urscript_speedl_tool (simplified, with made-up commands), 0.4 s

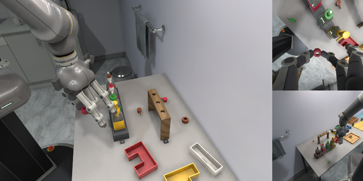R -203 400 419, 1 100 -1, 88 -1 -47, 20, tips 0 -24 175, 30 97 175, 0 19 177, -30 97 176. Base. Camera 578, -4 63 78, 100 7 0

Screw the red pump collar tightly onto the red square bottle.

speedl(in_tool([0.050, -0.005, -0.080, -0.02, 0.02, -1.44]), a=5)
rq_move(247)
set_thumb([0.000, 0.000, 0.000])
set_index([0.000, -0.003, 0.001])
set_middle([0.000, 0.000, 0.000])
set_ring([0.000, -0.006, 0.003])
set_base([0.000, 0.000, 0.000])
